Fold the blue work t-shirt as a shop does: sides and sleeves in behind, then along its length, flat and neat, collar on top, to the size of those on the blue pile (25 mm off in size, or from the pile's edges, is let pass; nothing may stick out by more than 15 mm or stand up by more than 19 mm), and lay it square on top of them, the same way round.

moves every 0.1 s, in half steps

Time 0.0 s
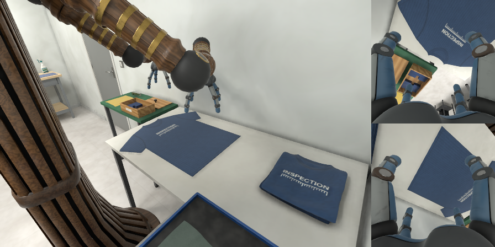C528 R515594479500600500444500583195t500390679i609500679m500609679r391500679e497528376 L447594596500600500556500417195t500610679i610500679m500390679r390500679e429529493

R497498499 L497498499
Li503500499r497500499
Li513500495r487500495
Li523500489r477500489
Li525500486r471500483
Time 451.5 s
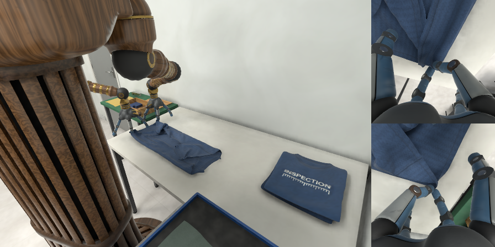C528 R429663589500600500466500594000t500490680i616500677m500508682r385500677e474554502 L386663546500600500534500406000t500512678i616500677m499492680r373500672e291554529

R498522501 L498524501
R500516500 L498516501
R499506498 L499508498e505502502
hold
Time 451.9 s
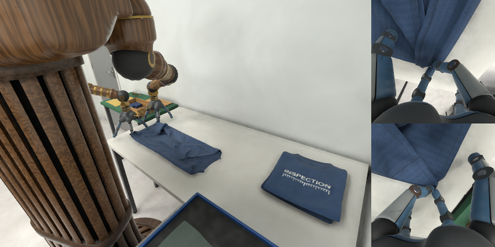C528 R428667590500600500466500594000t500490680i616500677m500508682r385500677e470557502 L385667547500600500534500406000t500512678i616500677m499492680r373500672e291556528

R502498495
hold
hold
hold
R499496498
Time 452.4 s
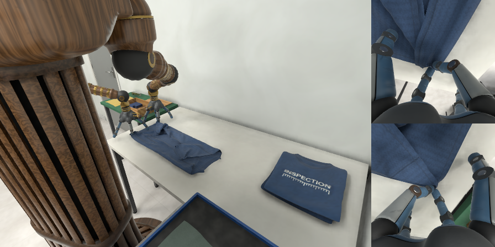C528 R428667590500600500466500594000t500491680i616500677m500508682r385500677e470557502 L385667547500600500534500406000t500512678i616500677m499492680r373500672e291556528

R500496500t500519487i505500497m500470478r494500498
Rt500503494i517500491m500491490r485500492
R501494497t500487500i524500485m500510496r478500487
R503486497t500486500i520500487m500516498r479500486
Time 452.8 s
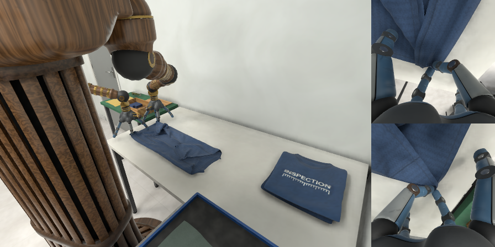C528 R428667590500600500466500594000t500489677i630500670m500509679r372500671e470557502 L385667547500600500534500406000t500512678i616500677m499492680r373500672e291556528

R505478496503500501500t500485502i516500488m500517500r485500490
R508468494t500495500m500511501r491500493
R510460492503500503500m500503500r494500495e532474504
R511458491505500502500i502500498e538474502
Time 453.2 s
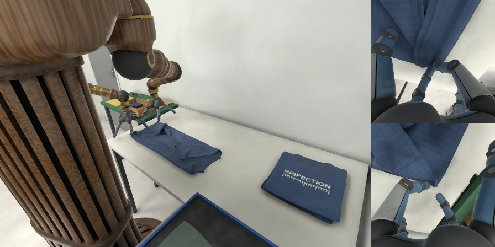C528 R429662590500600502466498594029t500476679i645500659m500524678r357500660e477552502 L385667547500600500534500406000t500512678i616500677m499492680r373500672e291556528

R512460488t500501500e533482497
R515464485503500503500e536484498
R520466481
R525466477503500501500
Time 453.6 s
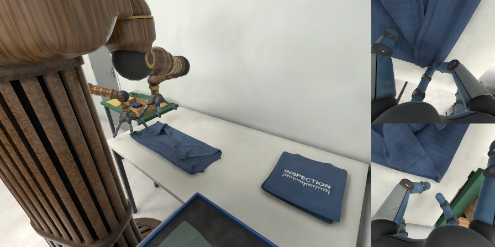C528 R433653587499600506466494594027t500477679i646500657m500524678r355500658e488547501 L385667547500600500534500406000t500512678i616500677m499492680r373500672e291556528

R524468475
R517478484501500502500
hold
hold
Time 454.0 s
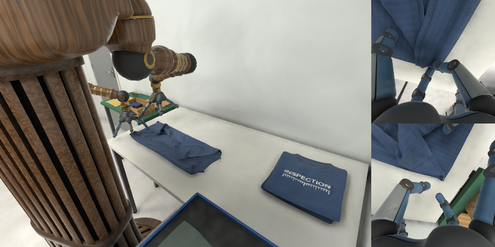C528 R436649584498600507466493594027t500477679i646500657m500524678r355500658e496544499 L385667547500600500534500406000t500512678i616500677m499492680r373500672e291556528

hold
hold
hold
hold
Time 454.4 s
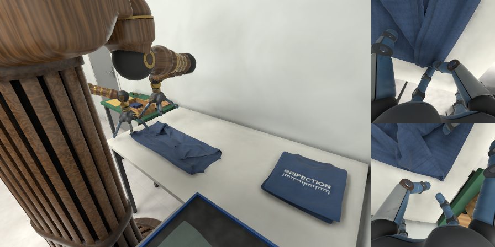C528 R436649585498600507466493594027t500477679i646500657m500524678r355500658e495544499 L385667547500600500534500406000t500512678i616500677m499492680r373500672e291556528

R503498497500506500500 L501498497503502501500
R506500498500512500500 L501498497504506500500
R506500498500516500500 L501498497505508502500
R506500498500518500500 L501496497508510503500
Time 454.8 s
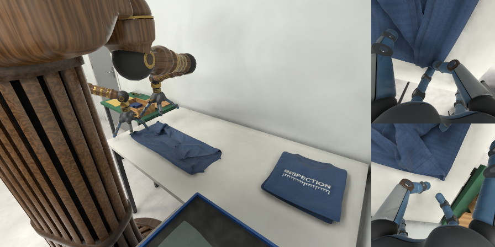C528 R437649585499600506473493596027t500477679i646500657m500524678r355500658e495545499 L385667547499600503531503405000t500512678i616500677m499492680r373500672e291555529

R507500497500522500500 L503496497508510503500
R507502495501524502500e494502502 L501496497509510501500
R507504495503524501500 L501498497509512501500
R506504493502526499500 L500498496510514502500
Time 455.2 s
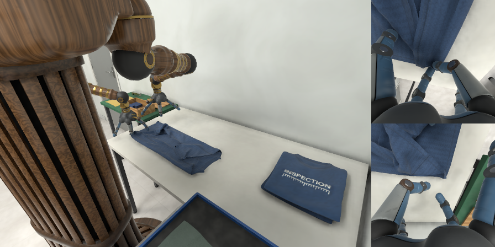C528 R438650584499600507491493599027t500477679i646500657m500524678r355500658e496544499 L385667547499600509523509403000t500512678i616500677m498492680r373500672e292554529

R505506491500528500500 L500498496512514502500
R504506494500528500500 L501498497513514501500
R503506492500530500500 L501498497512514502500e504494505
R499508487500534500500 L500498496511514500500
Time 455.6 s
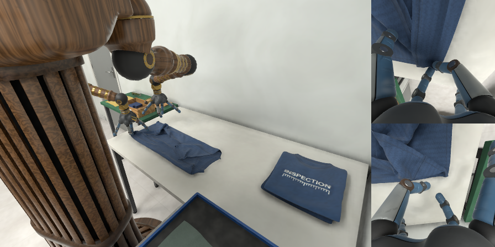C528 R438652583501600507513493599027t500477679i646500657m500524678r355500658e496546498 L385667547499598518512518402000t500511678i616500677m498492680r373500672e292553530

R494510481502536499500e494506500 L500498496513512499500
R490512476502534499500e496506500 L500498496513512499500
R488514477502532499500e493512499 L501498497511514500500
R487516475502530499500e493514499 L501498497511514500500
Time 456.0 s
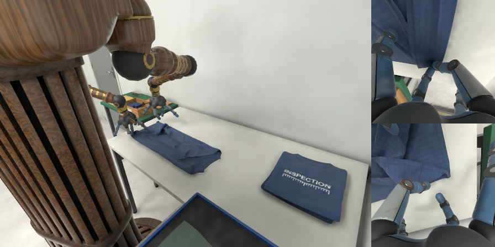C528 R437654580503600507536492593027t500477679i646500657m500524678r355500658e496547498 L385667547502597525504525403000t500511678i616500677m498492680r373500672e291552529

R488518477503524501500e490514502 L501498497513512499500
R490520480501516502500 L500498496512512497500
R493520483500510500500 L498500496510510498500
R494524485500506500500 L498500496508510499500e501496502
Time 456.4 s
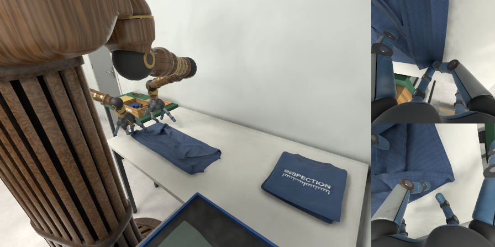C528 R434660575505600507552491585027t500477679i646500657m500524678r355500658e495550498 L385667547506594533494534406000t500511678i616500677m498492680r373500672e289552528

R495524489500504500500 L503498497508510499500
R498526490 L503498497508508499500
R496526491500502500500 L500498496508508499500
R496526491 L498498496506508500500
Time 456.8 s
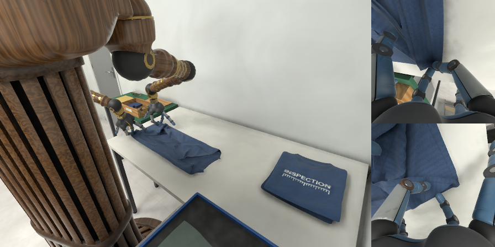C528 R433666574505600507554492584027t500477679i646500657m500524678r355500658e494554497 L385667547510592538488539409000t500511678i616500677m498492680r373500672e288552528

R497520493 L499500498506506500500
R500516494 L501500497504504500500
R500510496e488502503
Rt500502499i499500501m500498499e492500501
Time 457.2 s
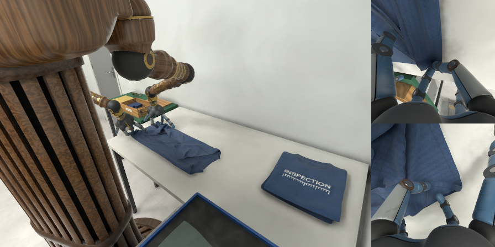C528 R432670573505600507554492584026t500478678i646500657m500524678r355500658e492556497 L385667547511591541485542410000t500511678i616500677m497492680r373500672e287552527

Rt500504498i495500504m500493497r504500504
Rt500508496i492500506m500489494r508500506
Ri492500506m500490495
Ri492500506r508500506
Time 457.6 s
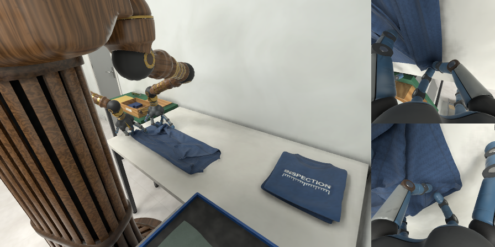C528 R432670573505600507554492584010t500484675i639500663m500514674r361500663e492556497 L385667547511591541485542410000t500511678i616500677m497492680r373500672e287552527

Rt500501500i492500506m500498500r508500506
Rt500499501i492500505m500501501r508500505
Rt500492504i509500493m500510506r490500492
R503498501502498499500t500492504i511500492r487500491
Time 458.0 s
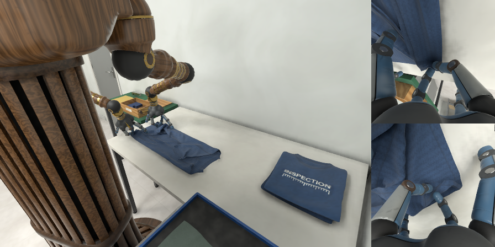C528 R432670573505600507554491584009t500485675i631500668m500513674r369500668e493556497 L385667547511591541485542410000t500511678i616500677m497492680r373500672e287552527

R506496508506494498500i510500493r489500492
R508496514507490497500i506500495r495500496
R510498518507488497500t500498501i504500497
R511498521508486494500r495500496
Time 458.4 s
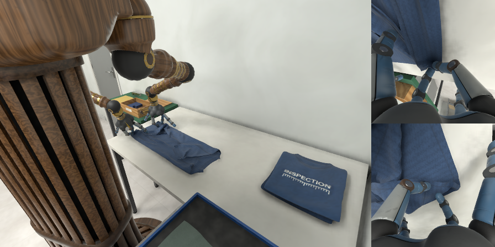C528 R433669576506599511549488586024t500478678i644500659m500522679r357500661e493555497 L385667547511591541485542410000t500511678i616500677m497492680r373500672e287552527

R514498524510484494500r497500497
R517498525511482495500r499500499e497494503
R520496526512482497500
R520496528512484497500
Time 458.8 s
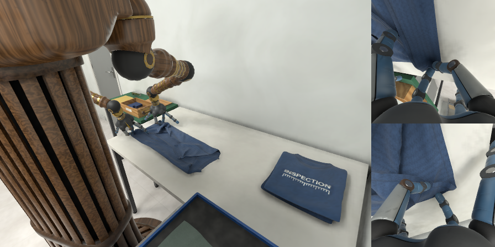C528 R437669583508598520535479591025t500477679i646500657m500522679r354500657e493553497 L385667547511591541485542410000t500511678i616500677m498492680r373500672e287552527

R522498528511484495500
R523498529509484496500
R524498527510484498500
R522498526508486499500e503502497
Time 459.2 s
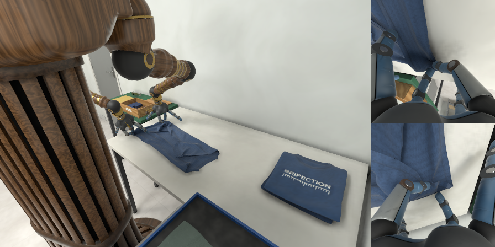C528 R442668589507596527523472593026t500477679i646500657m500522679r354500658e495553497 L385667547511591541485542410000t500511678i616500677m498492680r373500672e287552527

R521498524508486499500
R521498524508488499500
R521500519506490500500
R518500516504492500500
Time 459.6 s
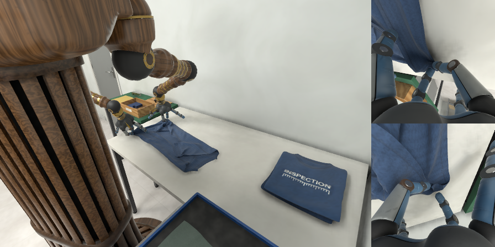C528 R445668594506595532515468593025t500477679i646500657m500522679r354500658e496553496 L385667547511591541485542410000t500511678i616500677m498492680r373500672e287552527

R514498514504494500500
R510498509504496498500e493498503
R505500502502498499500
R501498497
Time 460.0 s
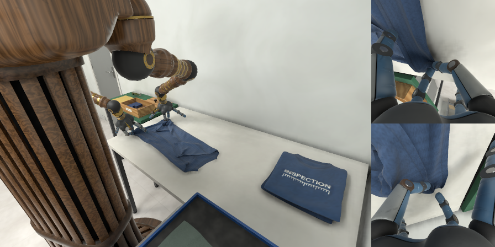C528 R448668598505594534511466593025t500477679i646500657m500522679r354500658e496553496 L385667547511591541485542410000t500511678i616500677m498492680r373500672e287552527

hold
hold
hold
hold
R503500501 L497498497498496501500
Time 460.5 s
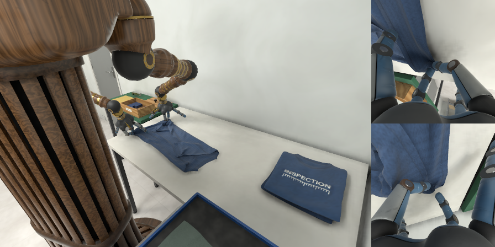C528 R448668597505594534511466593025t500477679i646500657m500522679r354500658e497553496 L385667547511591540486542410000t500511678i616500677m498492680r373500672e287552527

R507500506 L494498496494492502500
R508498510503500501500 L491498495492488501500
R509498511 L489500494490484502500
R510498513504500498500t500500501 L487500495490482502500
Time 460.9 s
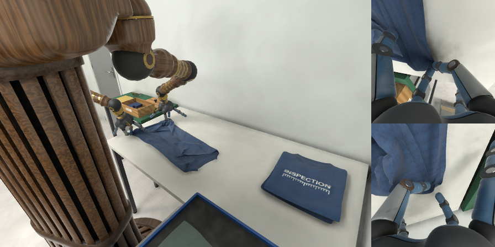C528 R449668600504594535511465593025t500477679i646500657m500522679r354500658e496553496 L383667546506593535495536407000t500511678i616500677m498492680r373500672e287552527

R511500515 L487498495488482503500e503498503
R511500515 L484498494488480503500e503496503
R511500517 L486500493487480501500
R511500515504500500500 L487500495487482501500
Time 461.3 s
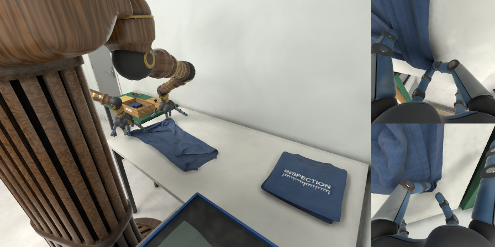C528 R451668604505593535511464593025t500478679i646500657m500522679r354500658e494554497 L380667545501596527508527404000t500511678i616500677m498492680r373500672e286553526

R509498511t500499500 L487498495489484500500
R508498510 L491498493492488501500
R508500508 L493498494492490501500
hold
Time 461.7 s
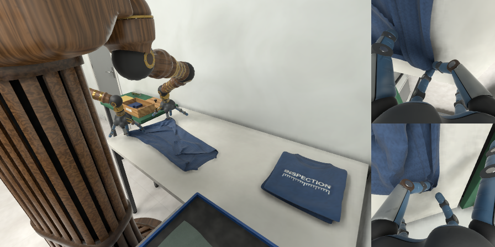C528 R452668606504593536511464592026t500477679i646500657m500522679r354500658e493555497 L378667544499598521516521404000t500511678i616500677m498491680r373500672e285553525

R504500500
L498500496
hold
R502500499502500499500
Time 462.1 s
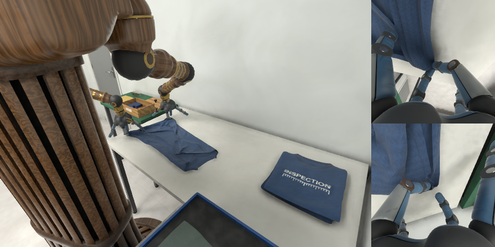C528 R453668606504593536511463592025t500478679i646500657m500522679r354500658e493555497 L377667544498598521517521404000t500511678i616500677m498491680r373500672e285553525

R501500497
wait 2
Rt500499500
hold
Rt500502500m500498500
R501500493t500504500m500495500
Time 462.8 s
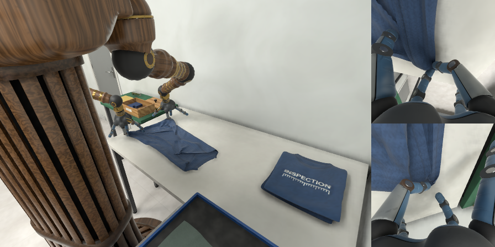C528 R453668606505593537511463592024t500478679i646500657m500522679r354500658e493555497 L377667544498598520517520404000t500511678i616500677m498491680r373500672e285553525

R502502488t500504500
R500502485t500505500m500495500
R498502486t500504500m500495500
R499502487t500504501m500495500
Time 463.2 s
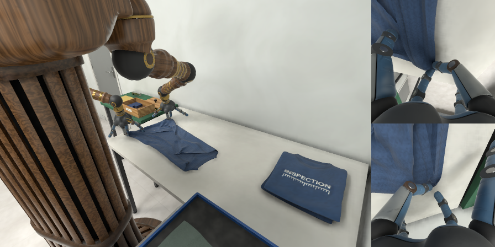C528 R452669604505593537511463592012t500485678i646500657m500516679r354500658e494555496 L377667544498598520517520404000t500511678i616500677m498491680r373500672e285553525

R499504487t500504501m500495500 L501498497
R500502489t500503501m500494500 L501498497500498500500
Rt500503501m500494500
Rt500503501m500494500
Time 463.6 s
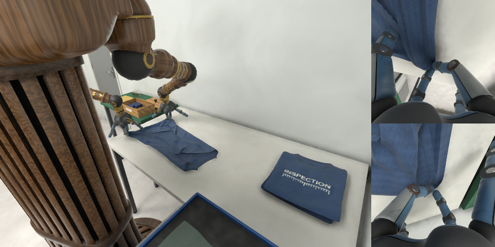C528 R452670603505593537511463592000t500491678i646500657m500511680r354500658e495555496 L377667544498598520518520404000t500511678i616500677m498491680r373500672e285553525

Rt500504500m500493501
Rt500505500m500492500
Rt500506501
Rt500507499m500489495
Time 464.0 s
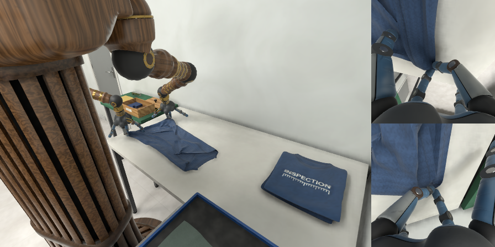C528 R452669603505593537511463592000t500493680i646500657m500509683r354500658e495555496 L377667544498598520518520404000t500511678i616500677m498491680r373500672e285553525

Rt500514490i497500503m500473485r504500503
Rt500522483i493500506m500460474r507500506
Rt500525481i491500507m500456470r508500506
Rt500525482i492500507r508500506
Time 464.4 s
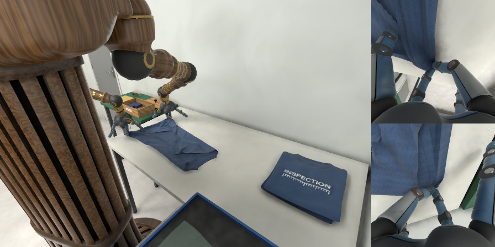C528 R452670603505593537511463592000t500495680i642500661m500507683r358500661e495555496 L377667544498598520518520404000t500511678i616500677m498491680r373500672e285553525

R501496497i492500506r508500506
R498488496i492500506r508500505e493492505
R495476493498502501500i492500505r508500505
R491466493496504502500i492500505r508500505
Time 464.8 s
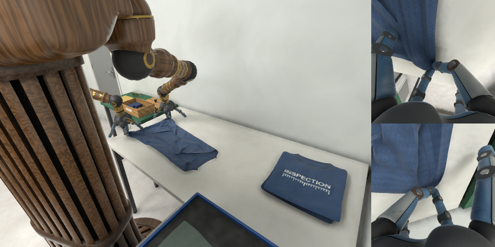C528 R452667602505593536512463592000t500494680i631500669m500506682r370500669e496553496 L377667544498598520518520404000t500511678i616500677m498491680r373500672e285553525

R491462493496504502500i493500504r508500505
R492466492i493500504r508500505
R495472493498502501500i494500503r509500504
R498484496i495500503r507500503
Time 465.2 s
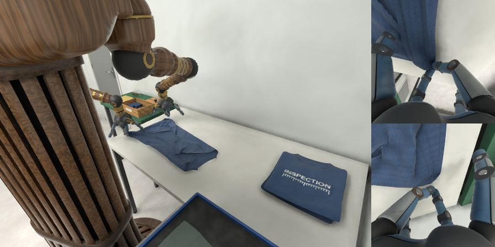C528 R450661601505594535514465593000t500494680i623500674m500506682r379500675e498549497 L377667544498598520518520404000t500511678i616500677m498491680r373500672e285553525

Ri496500502r506500502
Rt500500499i503500498m500499497r494500497
Ri513500492m500500497r484500491
Rt500499499i519500488m500500497r479500488
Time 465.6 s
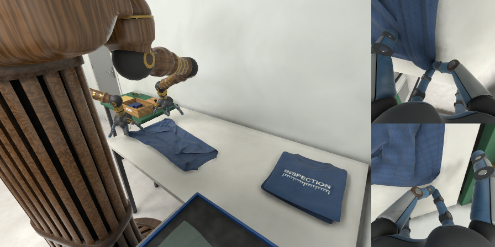C528 R450660601505594534514466593000t500493680i624500673m500508682r377500673e497549497 L377667544498598520518520404000t500511678i616500677m498491680r373500672e285553525

Rt500502498i517500489m500496495r482500489
Rr489500493
Rt500503499i503500498m500493496r497500498
Rt500503499i501500499m500493496
